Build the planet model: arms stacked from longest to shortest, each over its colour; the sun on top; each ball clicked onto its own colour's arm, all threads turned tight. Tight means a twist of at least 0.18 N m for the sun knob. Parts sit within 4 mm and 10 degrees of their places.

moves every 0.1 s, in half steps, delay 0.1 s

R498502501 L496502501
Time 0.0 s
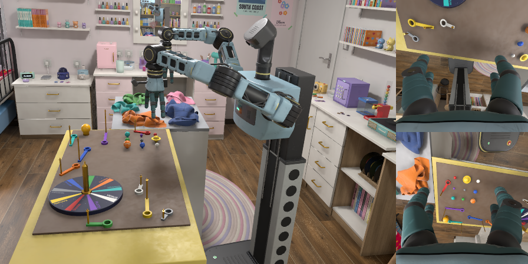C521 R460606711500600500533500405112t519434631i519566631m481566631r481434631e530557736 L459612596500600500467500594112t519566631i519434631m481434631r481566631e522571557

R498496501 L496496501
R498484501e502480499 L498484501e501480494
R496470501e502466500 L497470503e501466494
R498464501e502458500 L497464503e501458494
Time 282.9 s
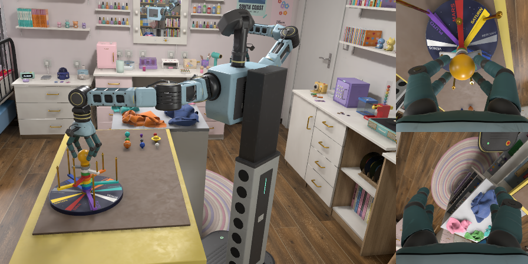C521 R563600792500600500433500426112t519434631i519566631m481566631r481434631e619551743 L399646558500600500401500510040t519528631i519472631m481471631r481528631e476586555

L501500504500368500500
L499500504500368500500e498498501
L500500502500370500500
L500500502500370498500
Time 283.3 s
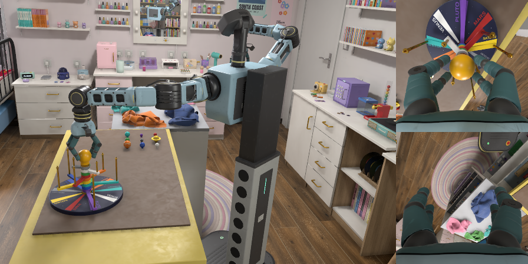C521 R563600792500600500433500426112t519434631i519566631m481566631r481434631e619551743 L399646558500600499424499435040t519528631i519472631m481471631r481528631e475585555

L501500502500368500500e498498501
L501500504500368500500
L501498504500368500500
L499500504500368500500e498498501
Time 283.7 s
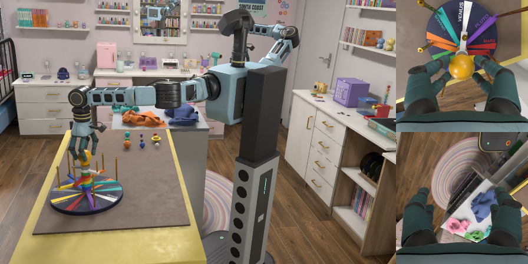C521 R563600792500600500433500426112t519434631i519566631m481566631r481434631e619551743 L399646558500600500494500400040t519528631i519472631m481471631r481528631e475584556

L500500502500368500500
L499500504500368500500
L501500504500372500500
L501500504500404500500e500500500
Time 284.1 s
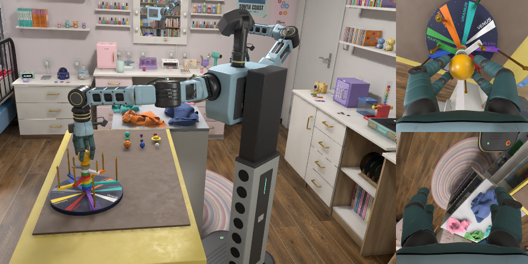C521 R563600792500600500433500426112t519434631i519566631m481566631r481434631e619551743 L399646558501600500567500426040t519528631i519472631m481471631r481528631e475582556

hold
L500500502500482500500
hold
hold
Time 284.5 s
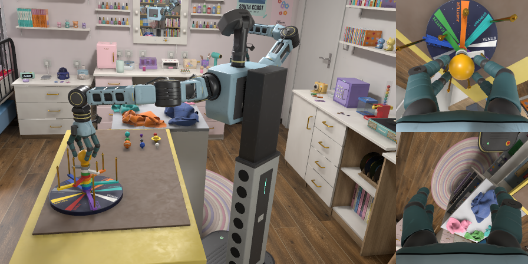C521 R563600792500600500433500426112t519434631i519566631m481566631r481434631e619551743 L399646558500600500588500452040t519528631i519472631m481471631r481528631e475583556

L501500504t500497500i500503500m500503500r500497500
Lt500496500i500505500m500505500r500496500
Lt500496500
Lt500496500i500505500m500505500r500496500
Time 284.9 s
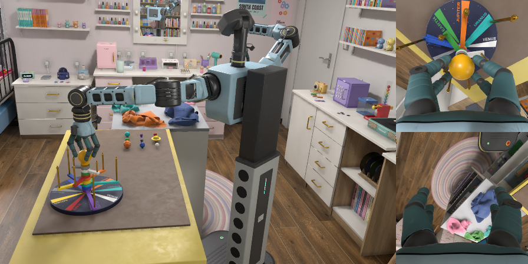C521 R563600792500600500433500426112t519434631i519566631m481566631r481434631e619551743 L399646558500600500588500452033t519524631i519475631m481475631r481525631e475583556

Lt500496500i500499500m500500501r500501500
Lt500499500i500503499m500503499r500498500
Lt500495499i500511497m500511497r500490498
Lt500492497i500516495m500516495r500485496
L501500504500504500500i500515496
L501500502500538500500
L501500502500582500500i500514496
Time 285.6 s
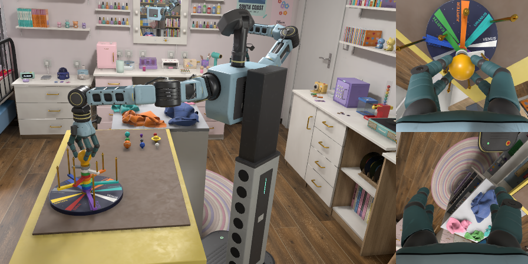C521 R563600792500600500433500426112t519434631i519566631m481566631r481434631e619551743 L399646558500600500585500447029t519522630i519476631m481477631r481524631e475583556

L501498502500616500500i500515496r500486496
L501498504500632500500t499491498i500517495m500516495r500484495e498508500
L501498504500636500500t499490497i500519494m500518494r500482494
L501498504500636500500m500519494
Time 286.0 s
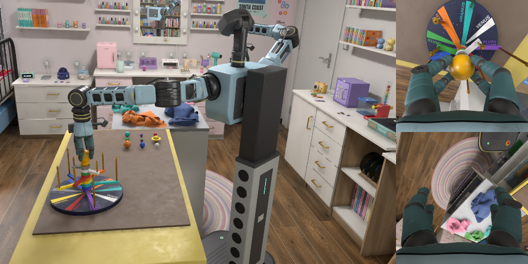C521 R563600792500600500433500426112t519434631i519566631m481566631r481434631e619551743 L399646558500600500526500403029t519522630i519477631m481477631r481523631e475583556

L501498504500636500500e500512498
L501498504500636500500
L501498504500636500500
L501498504500636500500
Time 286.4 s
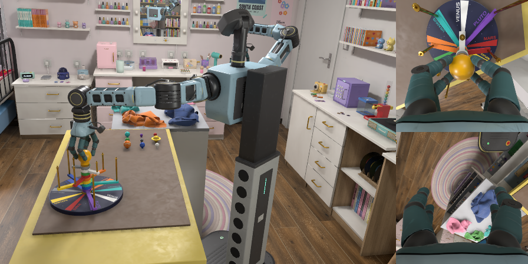C521 R563600791500600500433500426112t519434631i519566631m481566631r481434631e619551743 L399646558500600500446500416028t519522630i519477631m481478631r481524631e475585555

L501498504500636502500e500510498
L501498504500634502500
L501500504500612502500
L501502504498584500500
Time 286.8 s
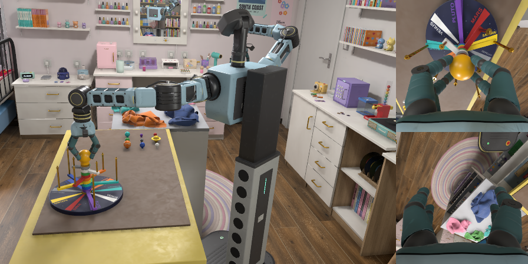C521 R563600791500600500433500426112t519434631i519566631m481566631r481434631e619551743 L399646558500600500402500479028t519522630i519477631m481478631r481524631e476586555

L501502504498568500500
L501502504500570500500
L501502504500576500500
L501502504500580500500e502508499
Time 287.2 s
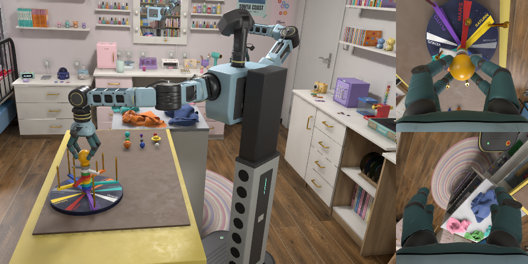C521 R563600792500600500433500426112t519434631i519566631m481566631r481434631e619551743 L399646558500600500403500523028t519522630i519477631m481478631r481524631e475585555

L501502504500582500500
L501502504500582500500
L501502504500582500500
L501502504500582500500
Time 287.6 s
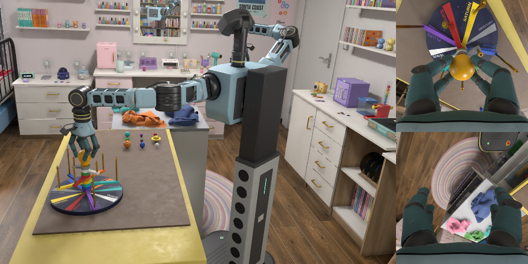C521 R563600792500600500433500426112t519434631i519566631m481566631r481434631e619551743 L399646558500600500425500566028t519522630i519477631m481478631r481524631e475586555

L501502504500582500500e498508500
L501502504500582500500
L501502504500582500500
L501502504500582500500
